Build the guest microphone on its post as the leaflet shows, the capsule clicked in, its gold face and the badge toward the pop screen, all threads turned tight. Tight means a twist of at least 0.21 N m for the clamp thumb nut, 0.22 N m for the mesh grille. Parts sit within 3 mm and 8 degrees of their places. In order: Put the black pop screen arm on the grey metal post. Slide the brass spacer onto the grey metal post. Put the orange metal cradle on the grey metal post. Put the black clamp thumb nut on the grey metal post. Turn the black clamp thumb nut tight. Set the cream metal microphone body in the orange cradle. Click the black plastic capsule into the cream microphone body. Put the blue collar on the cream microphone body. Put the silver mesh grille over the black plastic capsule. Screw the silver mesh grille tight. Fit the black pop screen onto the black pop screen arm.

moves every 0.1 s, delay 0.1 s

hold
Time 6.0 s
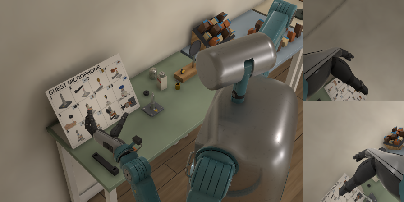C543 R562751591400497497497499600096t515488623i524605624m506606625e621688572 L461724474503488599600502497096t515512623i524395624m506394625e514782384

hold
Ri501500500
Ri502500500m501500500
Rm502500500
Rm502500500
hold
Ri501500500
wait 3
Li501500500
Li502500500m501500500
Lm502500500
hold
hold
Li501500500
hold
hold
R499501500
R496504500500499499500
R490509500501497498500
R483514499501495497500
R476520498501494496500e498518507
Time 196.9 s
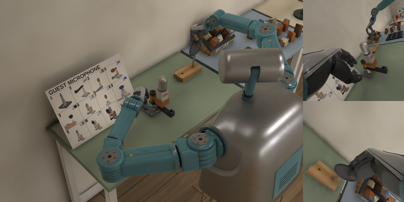C543 R558796684497600503432496574005t515533625i524554626m506554626e627741614 L492790560526589537510536407037t515480625i524427625m506427625e463758449

Rt501512496i499499498
Rt501510497i499498499m500497498
Ri499496499
Ri499495498m499496498
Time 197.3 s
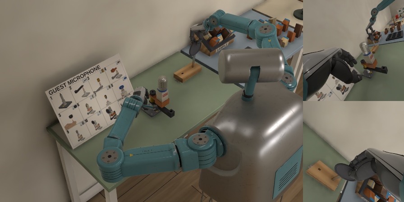C543 R558796684497600503432496574004t515536624i524555625m507555625e627741614 L492790560526589537510536407037t515480625i524427625m506427625e463758449

Ri499495498
hold
hold
R500490500
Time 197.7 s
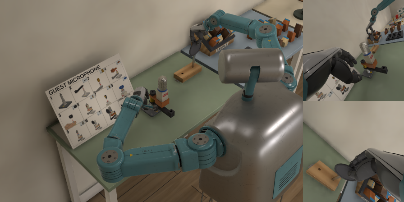C543 R558796684497600503432496574004t515536624i524555625m506555625e627741614 L492790560526589537510536407037t515480625i524427625m506427625e463758449

R500479500
R500470499
R499466497
R496459490499500500500
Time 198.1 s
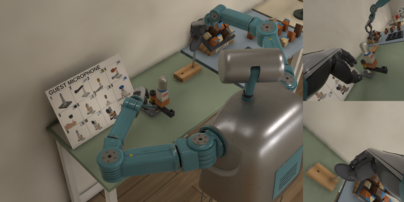C543 R558787683497600503432496574004t515536624i524555625m506555625e627738614 L492790560526589537510536407037t515480625i524427625m506427625e463758449

R493455481
R490457471e508473493
R487464463500500499500
R485471457499500499500
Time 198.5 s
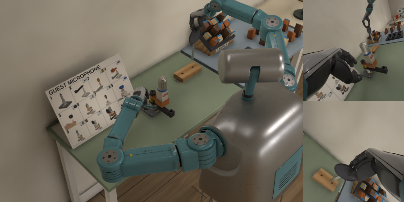C543 R555769674497600502432497574004t515536624i524555625m506555625e629729612 L492790560526589537510536407037t515480625i524427625m506427625e463758449

R483478454
R482483451
R481487450e502484493
R481491449499499499500e497484493
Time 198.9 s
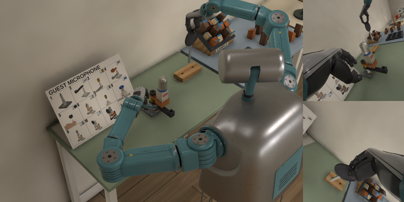C543 R548760654498600502432497574004t515536624i524555625m506555625e632722609 L492790560526589537510536407037t515480625i524427625m506427625e463758449

R481495449e494485493
R481497448
R482499448
R482501448499500499500
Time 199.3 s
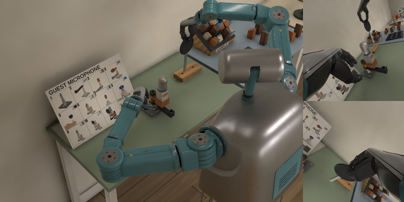C543 R539758632499600501432498573004t515536624i524555625m506555625e630715606 L492790560526589537510536407037t515480625i524427625m506427625e463758449

R481503449e481486492
R481506449e479485490
R481508449e476487490
R481510449e474488489
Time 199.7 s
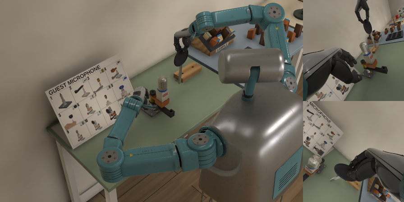C543 R531760611500600501432499573004t515536624i524555625m506555625e623710603 L492790560526589537510536407037t515480625i524427625m506427625e463758449

R482513450498499500500e471490488
R483516452
R484520456499500499500
R488523468
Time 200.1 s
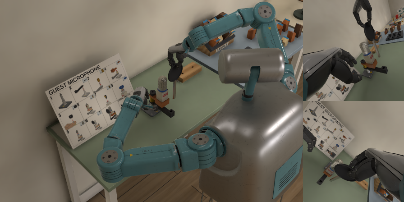C543 R524766590500600500432500573004t515536624i524555625m506555625e611705598 L492790560526589537510536407037t515480625i524427625m506427625e463758449

R493524480
R497518492
R499511498
hold
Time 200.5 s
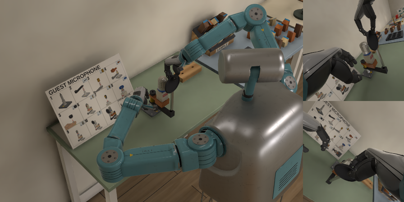C543 R521774582501600499432501573004t515536624i524555625m506555625e602707596 L492790560526589537510536407037t515480625i524427625m506427625e463758449

hold
R500500500
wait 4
R500501501
R500502502
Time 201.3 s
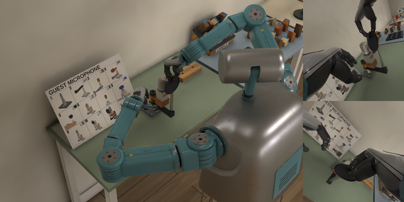C543 R521775582501600499432501573004t515536624i524555625m506555625e602707596 L492790560526589537510536407037t515480625i524427625m506427625e463758449

R500503503
R500503502e500499499
R500503500
R499502499
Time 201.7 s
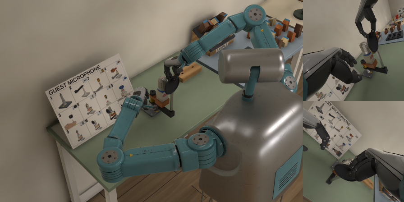C543 R521776583501600499432501573004t515536624i524555625m506555625e602707596 L492790560526589537510536407037t515480625i524427625m506427625e463758449

R499502500
R500503500
R500503500
R500503500
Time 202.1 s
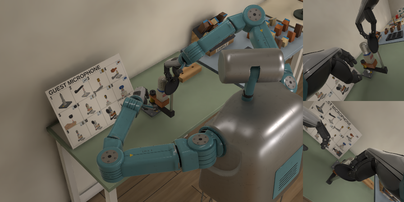C543 R521778583501600499432501573004t515536624i524555625m506555625e601708596 L492790560526589537510536407037t515480625i524427625m506427625e463758449

R501504499
R502504497501501501500
R502504497502501501500
R501504498
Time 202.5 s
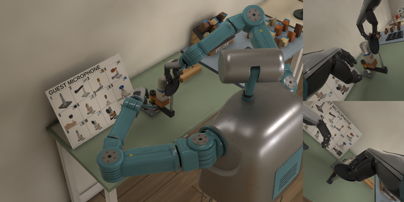C543 R521779583500600500432500574004t515536624i524555625m506555625e601708596 L492790560526589537510536407037t515480625i524427625m506427625e463758449

R500506499
R500506500
R500506500
R500505500
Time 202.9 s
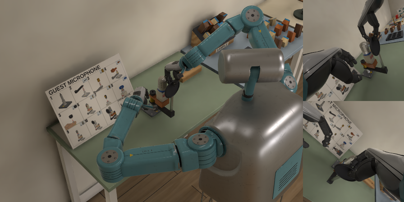C543 R521781582500600501432499574004t515536624i524555625m506555625e600709596 L492790560526589537510536407037t515480625i524427625m506427625e463758449

R499505500
R499504500
hold
hold
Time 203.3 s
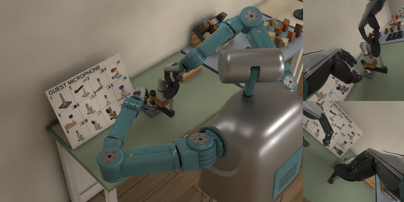C543 R521783582500600501432499574004t515536624i524555625m506555625e599710596 L492790560526589537510536407037t515480625i524427625m506427625e463758449

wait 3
Rt500506499i499496499m500497499
Rt500502500i500499500m500499500
Rt500499500i500501500m500501500
Rm500501500
Rt500498500i500502500m500502500
Rt500498500i500503500m500503500
Rt500494500i500508500m500507500
Ri500508500m500508500
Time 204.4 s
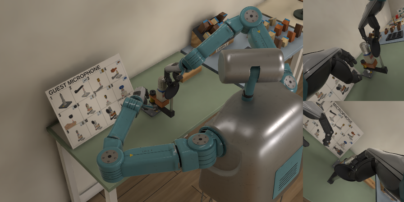C543 R521783582500600501432499574008t515533624i524557625m506557625e599710597 L492790560526589537510536407037t515480625i524427625m506427625e463758449

hold
hold
hold
hold
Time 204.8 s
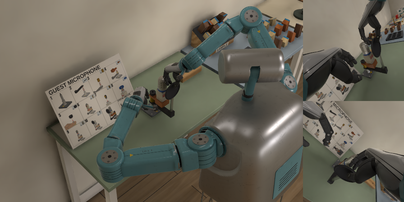C543 R521783582500600501432499574021t515528624i524565625m506565625e599710597 L492790560526589537510536407037t515480625i524427625m506427625e463758449

hold
hold
hold
hold
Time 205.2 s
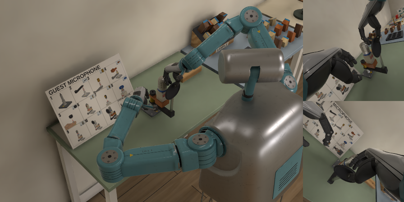C543 R521783582500600501432499574022t515528624i524565625m506565625e599710597 L492790560526589537510536407037t515480625i524427625m506427625e463758449

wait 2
R500491500
R501482501501500501500t500497500i500503500m500503500
R504476506503498502500t500492500i500509500m500509500e514488498
R508477513506495503500t500486500i500514500m500514500e522489501
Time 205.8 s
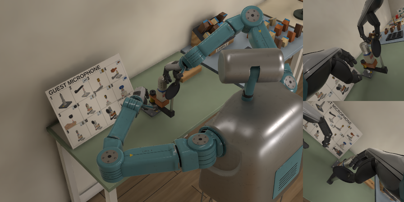C543 R521780582499600501432498574023t515528624i524565625m506566625e600708596 L492790560526589537510536407037t515480625i524427625m506427625e463758449

R515487526509492504500t501483500i500517500m500517500e531497509
R521501537510491506500t501482500i500518500m500518500e539509518
R523512542511491507500t500484500i500515500m500515500e543517522
R524518541511490507500e543524521
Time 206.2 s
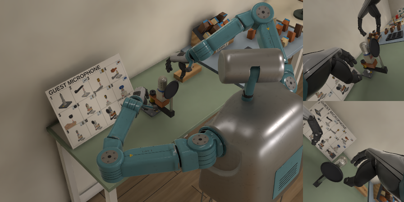C543 R526774593492599513426486566058t515511624i524584626m506584625e613707600 L492790560526589537510536407037t515480625i524427625m506427625e463758449

R523522539510490507500e545536523
R522523538510490508500e547551523
R521523537510491508500e547553517
R519522534509492508500e544545508
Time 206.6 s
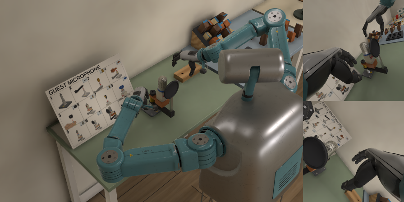C543 R536783610479594525420468551078t515500624i524593626m506593625e632722609 L492790560526589537510536407037t515480625i524427625m506427625e463758449

R515517525507494506500e533533502
R510512516504496504500e523525500 Le500500500
R505506509502498502500e512513500
Re504505499
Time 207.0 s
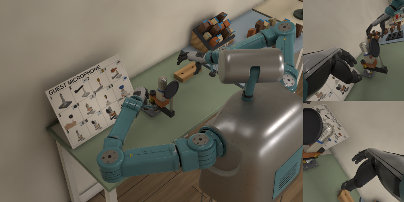C543 R542790621468589532419457539078t515500624i524593626m506593625e647738611 L492790560526589537510536407037t515480625i524427625m506427625e463758449

hold
hold
hold
hold
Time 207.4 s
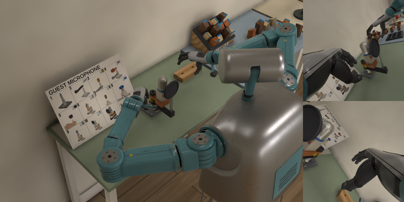C543 R542790622467589533419456539078t515500624i524593626m506593625e648739611 L492790560526589537510536407037t515480625i524427625m506427625e463758449

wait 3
R499500500
hold
R499499500
hold
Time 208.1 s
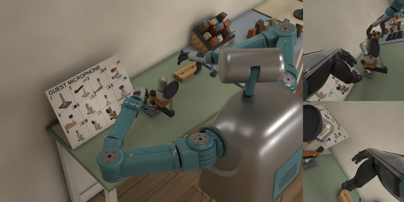C543 R542790622467589533419456539078t515500624i524593626m506593625e647739611 L492790560526589537510536407037t515480625i524427625m506427625e463758449

hold
hold
R495493491498502498500t500507500i500495500m500495500
R490485482495504496500t500512500i500489500m500489500
R484478472493507494500t500513500i500489500m500488500
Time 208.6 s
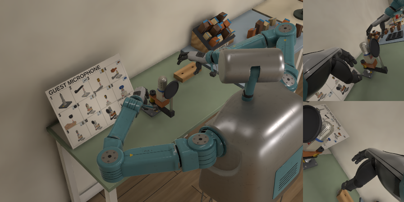C543 R541789621469589532419457540076t515501624i524592626m506593625e646738611 L492790560526589537510536407037t515480625i524427625m506427625e463758449

R481474466491509492500t500512500i500489500m500488500e458465497
R479471463490510491500t500511500i500488500m500488500e454460492
R479471462489510491500t500510500i500488500m500488500e453461486
R479472460489510492500t500509500i500494500m500495500e456465483
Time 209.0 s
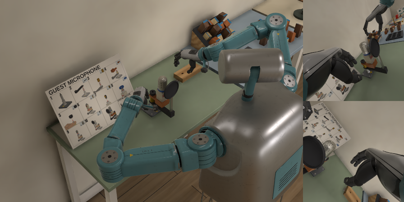C543 R534779608481595523421471554046t515516624i524578626m506578626e630724610 L492790560526589537510535407037t515480625i524427625m506427625e463758449

R479473460489509493500t500502500i500495500m500495500e459471481
R479477460489509493500t500502500i500498500e460477480
R481482463489509494500i500497500e463483480
R486496473492507495500t501506499i499496499m500496499e472492486
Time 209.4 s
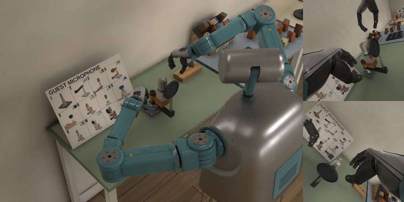C543 R526768590494599509427490568032t515522624i524569626m506570626e612711602 L492790560526589537510536407037t515480625i524427625m506427625e463758449

R491508485495504497500t501500500i500499500m500500499e481500493
R496512494t500501500i500501500m500501500
R499509498499500500500
R500505500
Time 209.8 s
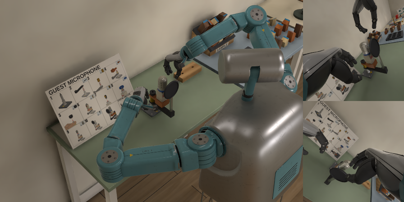C543 R521769582500600501432499574028t515525624i524567625m506568625e603710598 L492790560526589537510536407037t515480625i524427625m506427625e463758449

R500502500
hold
hold
hold
hold
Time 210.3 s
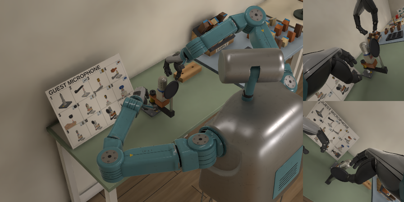C543 R522770582500600501432499573029t515525624i524569626m506569625e603711599 L492790560526589537510536407037t515480625i524427625m506427625e463758449

hold
R500509501
R499518501499500500500
R499523501
R500523500
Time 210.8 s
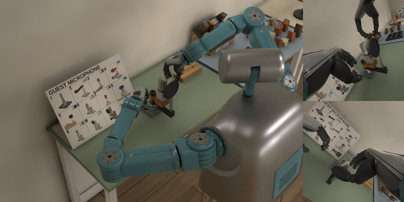C543 R521775582500600500432500573029t515525624i524569626m506569625e602712600 L492790560526589537510536407037t515480625i524427625m506427625e463758449

R501521499
R501517499
R500510500e497501499
hold
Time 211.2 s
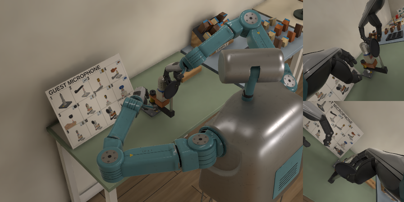C543 R522783582500600500432500573029t515525624i524569626m506569625e600717601 L492790560526589537510536407037t515480625i524427625m506427625e463758449

R500500500
Rt500502500i500497500m500497500
Rt500504500i500495500m500495500
Rt500504500i500495500m500495500
Rt500504500i500494500m500495500
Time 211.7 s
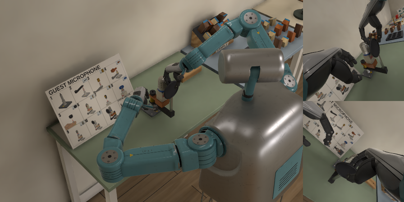C543 R521783582500600500432500573025t515526624i524566626m506567625e600716601 L492790560526589537510536407037t515480625i524427625m506427625e463758449

Rt500504500i500494500m500495500
Ri500494500m500495500
Rt500504500i500494500m500495500
Rt500504500i500494500m500495500
